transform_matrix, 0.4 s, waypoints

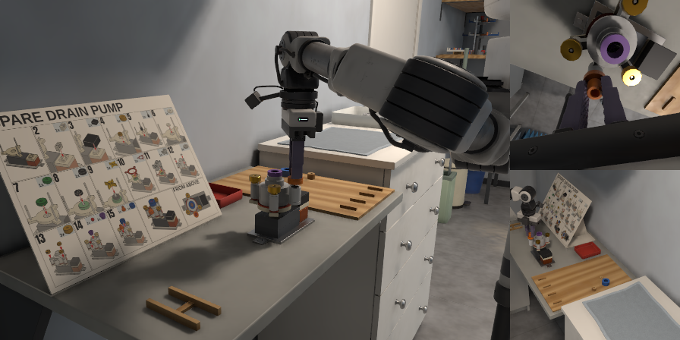R 570 32 142, 1 1 -100, 34 -94 0, 17. Base. Camera 419 858 363, 26 -93 -26, -96 -27 1
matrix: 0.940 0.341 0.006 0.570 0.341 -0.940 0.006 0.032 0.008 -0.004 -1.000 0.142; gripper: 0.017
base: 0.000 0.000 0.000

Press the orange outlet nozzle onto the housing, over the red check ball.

matrix: 0.940 0.341 0.000 0.570 0.341 -0.940 -0.005 0.031 -0.002 0.004 -1.000 0.135; gripper: 0.009
